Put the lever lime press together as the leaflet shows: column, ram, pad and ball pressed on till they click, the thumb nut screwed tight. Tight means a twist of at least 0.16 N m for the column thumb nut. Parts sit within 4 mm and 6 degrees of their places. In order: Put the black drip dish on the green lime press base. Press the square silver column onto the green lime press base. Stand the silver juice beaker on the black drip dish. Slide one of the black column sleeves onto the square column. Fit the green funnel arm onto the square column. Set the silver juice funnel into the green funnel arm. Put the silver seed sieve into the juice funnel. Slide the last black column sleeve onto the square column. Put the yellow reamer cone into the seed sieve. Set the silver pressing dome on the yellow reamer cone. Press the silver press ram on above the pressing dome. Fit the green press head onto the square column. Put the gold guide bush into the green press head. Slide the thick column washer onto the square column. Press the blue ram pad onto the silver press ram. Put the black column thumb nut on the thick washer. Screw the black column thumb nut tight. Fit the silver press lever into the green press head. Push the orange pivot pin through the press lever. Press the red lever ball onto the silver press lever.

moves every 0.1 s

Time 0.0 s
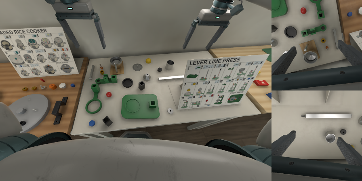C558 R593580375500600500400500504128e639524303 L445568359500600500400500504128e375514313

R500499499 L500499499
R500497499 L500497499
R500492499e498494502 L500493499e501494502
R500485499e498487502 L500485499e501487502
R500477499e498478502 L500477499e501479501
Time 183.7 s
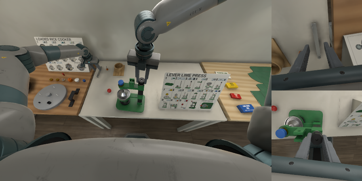C558 R511599326500600501596500470032e587494321 L409661411502597526400500506045e379560322

R501499499500514501500
hold
hold
hold
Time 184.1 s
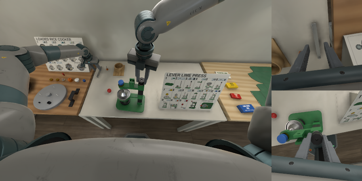C558 R511599326500600500592500462032e587493321 L409661411502597526400500506045e379560322

L501506500500500500495
L501514502
L502521504
L501524506
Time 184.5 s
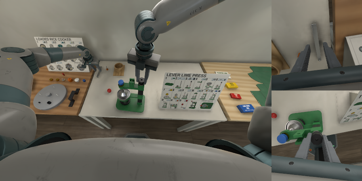C558 R511599326500600500592500462032e587493321 L409666413502597525400501506040e381562323

R501499498500503500500 L501522505
L501519504501500501500
hold
hold
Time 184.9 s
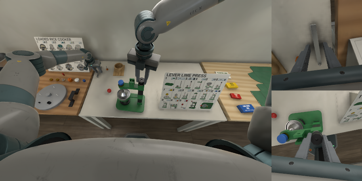C558 R511599326500600500592500462032e587493321 L409672414502597526400500506040e385567324

hold
L501499499
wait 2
R501499499500503500510 L501498499500500500460
hold
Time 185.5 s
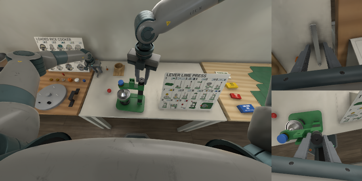C558 R511599326500600500592500461042e587493321 L409672414501597526400500506031e385567324

hold
R501500499
R501498499 L501497499
R501491499 L502487498
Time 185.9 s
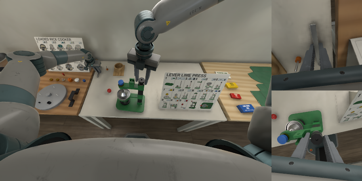C558 R511599326500600500591500459042e587493321 L409672414501597526400500506013e385567324

R501481498 L504475495
R505472498 L513460486
R512468498 L522451474
R528475499 L531448464
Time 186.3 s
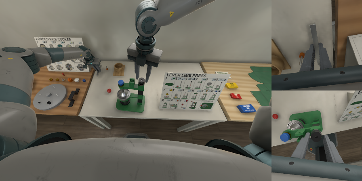C558 R512592325500600500591500459042e590490318 L412663411501597526400500506013e381560322

R544485500 L536449458e480465488
R561493502 L537453458e486468492
R570497503e567510473 L535457461
R575499502e570514469 L528466469
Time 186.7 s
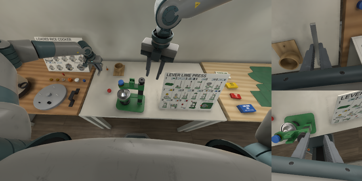C558 R528588327500600500591500459042e606490312 L423648399501596526400500506013e374549319

R576499502500500500500e569515465 L520474476
R573499501e565518464 L512484485
R567500502e558519464
R554500501
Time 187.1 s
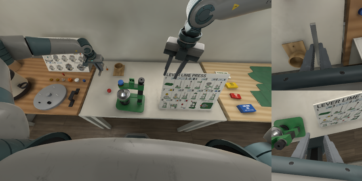C558 R550588328499600500591501459042e627496300 L427643393501597526400500506013e373546318

R540500500
R524500500 L501498499
hold
R504499499
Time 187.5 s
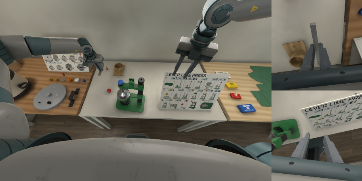C558 R560589328500600500591500459042e635499294 L428642393501597526400500506013e372545318

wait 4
L500498499
hold
hold
B501497503
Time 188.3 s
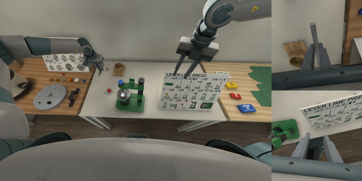C558 R561589328500600500591500459042e636499294 L428642393501597526400500506013e373545318

B503489514
B506477531
B510466546
B513457558
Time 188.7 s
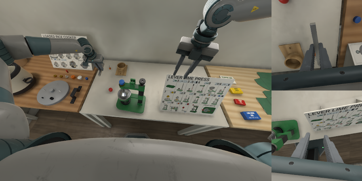C558 R561588328500600500591500459042e638499297 L428642394502597526400500506013e374546316

B516450567
B517446573
L499499499 B517446573
R499499499 L499499499 B516449570
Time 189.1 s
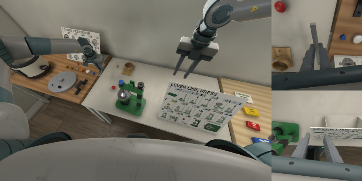C558 R561589328500600500591500459042e635499294 L427642394501597526400500506013e372546318

B515455563
B512462553
B508472539
B505483524
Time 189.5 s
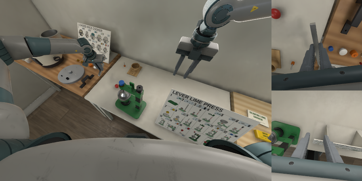C558 R560589328500600500591500459042e635499293 L427642393501597526400500506013e372546317

hold
hold
hold
hold
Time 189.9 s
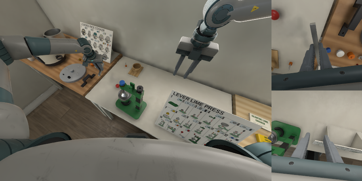C558 R561588328500600500591500459042e635499294 L427642393501597526400500506013e372545317

hold
hold
L507489492500496500500
L512479484500492500500
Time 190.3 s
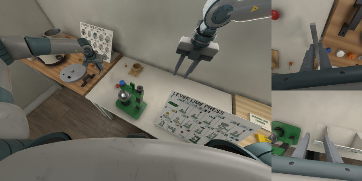C558 R561589328500600500591500459042e635499294 L428642393501597526400500505013e372545318

L521464474500486500500
L528454466500482500500
L533447462500479500500
L536445458499478500500
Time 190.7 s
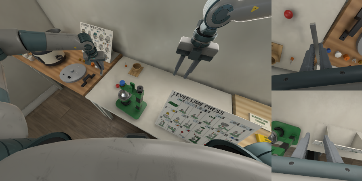C558 R561588328500600500591500459042e636499294 L435630384497597526401500488013e373539318

L538445457499477500500e517469510
L539446455499477500500e522466512
L540448453499477500500e525466513
L541450451499477500500e529466514
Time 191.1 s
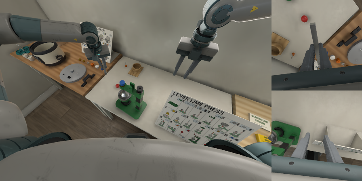C558 R561589328500600500591500459042e635499294 L447614371491597524407500464013e378529320

L543453450499477500500e534467516
L544456448499477500500e540467517
L546461447499477500500e545468518
L547465445499476500500e548467517
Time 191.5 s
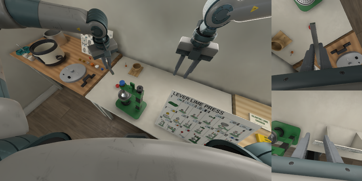C558 R561589328500600500591500459042e635499294 L460600356486597520418500442013e388519325

L549470444500476500500e553468517
L549474442500477500500e557470516
L548481444500479500500e558474515
L544488448499481500500e555480513
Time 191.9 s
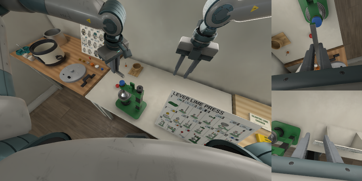C558 R561588328500600500591500459042e635499294 L473592341482597517433500426013e405508330

L532501461e542491511
L520510476
L509511488
L502507495500499499500
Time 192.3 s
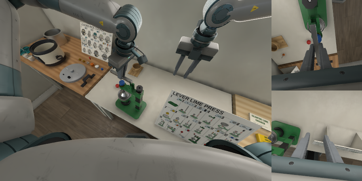C558 R560588328500600500591500459042e635499294 L483593330479597513444499417013e416506333

hold
hold
hold
hold
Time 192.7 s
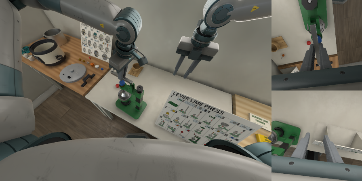C558 R561588328500600500591500459042e635499294 L484594329480597514444500417013e416507333

hold
hold
L498499499
L497499499
hold
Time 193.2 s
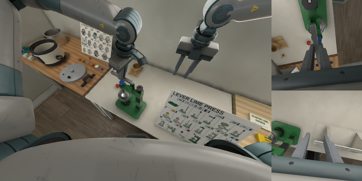C558 R561588328500600500591500459042e635499294 L483594329480597513444500417013e416507333

L497499498
hold
hold
hold
L499502499
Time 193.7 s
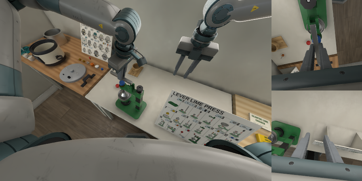C558 R561588328500600500591500459042e635499294 L483594329480597513444500417013e415507333

L499506499500499500500
L499508499
L500508499
L500507499
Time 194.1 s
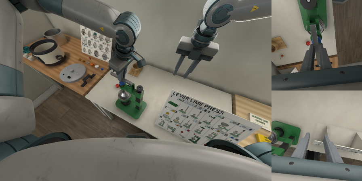C558 R561588328500600500591500459042e635499294 L483596329480597513445500417013e416509334

L500506499
hold
hold
hold
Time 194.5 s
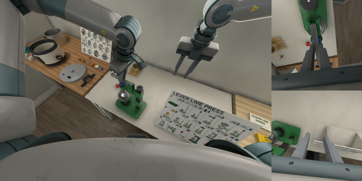C558 R561588328500600500591500459042e635499294 L483598329480597513445500417013e416510334

hold
L499504499
L499509499
L499511499
L500510499
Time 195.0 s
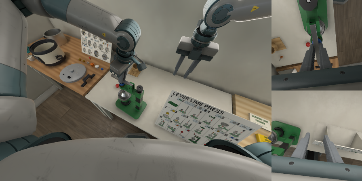C558 R561588328500600500591500459042e635499294 L483600329480597513445500416013e416512335

hold
hold
hold
L499502499499500500533
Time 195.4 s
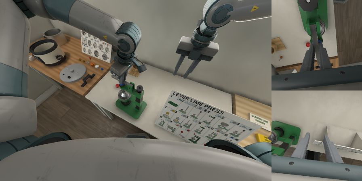C558 R561588328500600500591500459042e635499294 L483602329479597514445500417013e417513335

hold
hold
hold
L500497498
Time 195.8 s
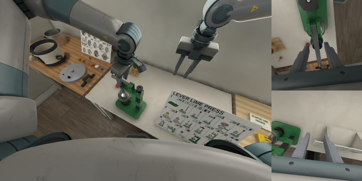C558 R561589328500600500591500459042e635499294 L483603329479597513445499417046e417513335

L502487497
L505477498500499499500e501484495
L508470511499496496500
L511471526497493493500
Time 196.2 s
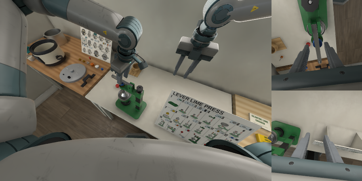C558 R561589328500600500591500459042e635499294 L484599329480597512445499416046e417509334

L512480541494489489500
L510491550492486486500
L508502554492483483500
L505511555493482482500
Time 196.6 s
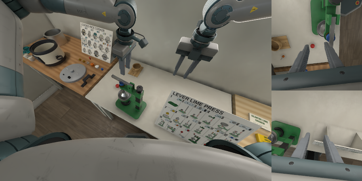C558 R561589328500600500591500459042e635499294 L488593344492600502458499409046e410514334

L502518554494482481500e472537500
L500523552495482481500e473538499
L497527550496482480500
L496530549497482480500
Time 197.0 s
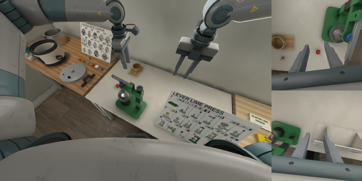C558 R561589328500600500591500459042e635499294 L489599358510599496474499404046e401525333

L495532548498482480500
L494534548499482480500
L493536547500482480500
L492536546501482480500
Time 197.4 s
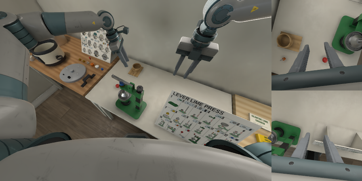C558 R561589328500600500591500459042e635499294 L488610376534594497495499400046e393539332

L491537544502482480500
L490538544502482480500
L490538543503482480500e485546488
L489539543504482481500e488545488
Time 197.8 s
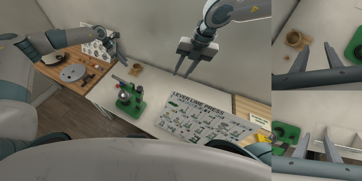C558 R561589328500600500591500459042e635499294 L485622390553585506514499401046e387554328

L489539543506482481500
L487540542506481481500
L487539542507481481500
L487539541508481481500
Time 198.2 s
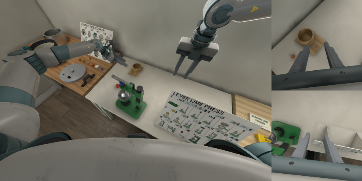C558 R561589328500600500591500459042e635499294 L481635404566572522533499405046e384568324

L486539541509482482500
L486540541510482482500
L485539542511482483500
L485539541511481483500
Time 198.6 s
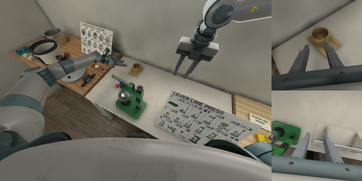C558 R561589328500600500591500459042e636499294 L478646415572557539548499412046e386587318

L484537539512482484500
L485535535511483486500
L488528528510486489500
L491521519507489492500
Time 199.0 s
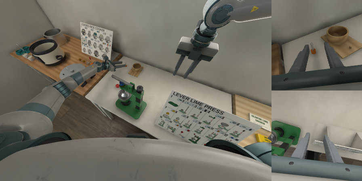C558 R561589328500600500591500459042e636499294 L472658429571538559564499423046e396607312

L496512510
hold
hold
hold
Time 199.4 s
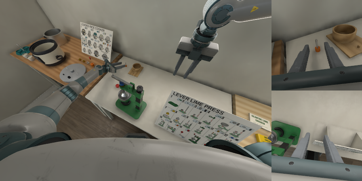C558 R561589328500600500591500459042e635499294 L471662432569533564568500427046e401613310

hold
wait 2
L501498499
L501497499
hold
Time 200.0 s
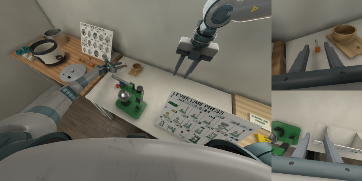C558 R561589328500600500591500459042e635499294 L471662432569533564568499427046e401613310

hold
hold
L505505504
L510511508501500500500
L515517513
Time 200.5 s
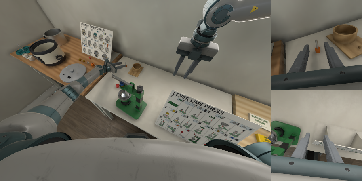C558 R561589328500600500591500459042e636499294 L472663433569533564568500427046e404613312

L516519515
L516518514
L514516511500499500500
L509510506
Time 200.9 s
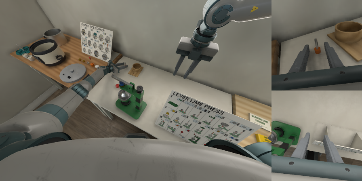C558 R561589328500600500591500459042e635499294 L476668437569532564568500427046e417614316

hold
hold
hold
hold
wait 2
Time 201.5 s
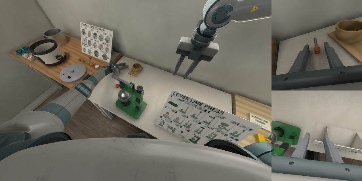C558 R561589328500600500591500459042e635499294 L478670439569533565569500427046e420614317

hold
L499498498
hold
hold
L499499498
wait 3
L500498498501500500460
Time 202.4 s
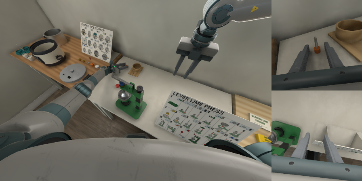C558 R561589328500600500591500459042e635499294 L478671439569533565569500427046e420614317

L500498498501500500460
L500498498500500500460
L500498499500500500481
L499496499
L499486499
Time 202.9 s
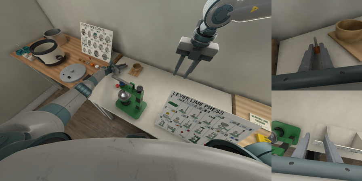C558 R561589328500600500591500459042e635499294 L478671439569532565569500427018e420615317

L497474497
L491463490498500502500
L484457481496500504500
L478457472494499506500
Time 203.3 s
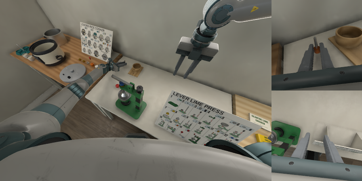C558 R561589328500600500591500459042e635499294 L476663438568534565569500428018e407611315

L474461465492499507500
L472465462490499508500e431427503
L470467461489499509500e442420505
L469468462489499510500
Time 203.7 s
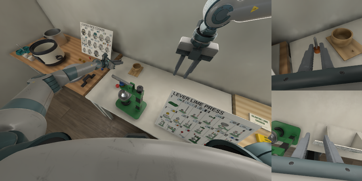C558 R561589328500600500591500459042e636499294 L468650427563546563570500429018e384590316

L467467461489499510500
L464464458488498511500
L460460455486498512500
L459457452486497513500
